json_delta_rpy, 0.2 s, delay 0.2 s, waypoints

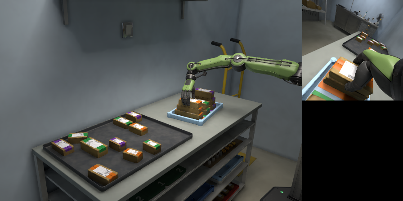R 347 -680 867, -3 17 -99, 97 26 1, 61, tips 15 9 125, 20 85 126, 4 85 125, -13 85 123. Base. Camera 1593 296 1438, -64 -69 -34, -74 68 2

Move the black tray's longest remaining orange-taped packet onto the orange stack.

{"arm": {"position": {"x": -3.2, "y": -5.0, "z": 32.7}, "rotation": {"roll": 0.0, "pitch": -0.2, "yaw": -0.1}, "grip": 0.81, "thumb": {"thumb_x": 0.2, "thumb_y": -8.5, "thumb_z": 0.0}, "index": {"index_x": 0.2, "index_y": 8.1, "index_z": 0.0}, "middle": {"middle_x": 0.0, "middle_y": 8.2, "middle_z": 0.0}, "ring": {"ring_x": 0.0, "ring_y": 9.0, "ring_z": -0.3}}, "base": {"forward": 0.1, "left": 0.0, "turn_left": 0.0}}
